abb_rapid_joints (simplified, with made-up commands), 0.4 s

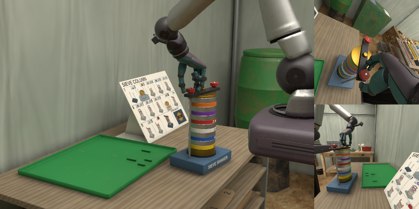R joints -2 23 -8 104 -33 71 127, 439 -138 303, 0 0 -100, -45 -89 0, 42, tips 15 18 124, 24 75 125, 6 75 125, -10 40 66, -22 39 59. Torso joints 785. Base. Camera -113 1058 551, 48 -84 -23, -87 -50 0
MoveAbsJ [-2.0,23.1,-7.7,104.1,-32.9,71.0,127.0], v10, fine, tool0;
g_MoveTo 41.5;
Set_thumb [14.6,18.2,124.0];
Set_index [23.7,74.6,125.2];
Set_middle [5.8,75.0,125.4];
Set_ring [-9.9,40.3,65.6];
Set_little [-21.6,39.2,59.3];
Set_torso [784.9];
Set_base [0.0,0.0,0.0];

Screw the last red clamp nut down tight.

MoveAbsJ [-1.8,23.3,-7.8,104.0,-32.9,70.9,126.8], v10, fine, tool0;
g_MoveTo 41.7;
Set_thumb [14.6,18.4,124.0];
Set_index [23.6,74.5,125.2];
Set_middle [5.8,74.8,125.3];
Set_ring [-9.9,40.2,65.7];
Set_little [-21.4,39.3,59.0];
Set_base [-0.1,0.1,0.0];
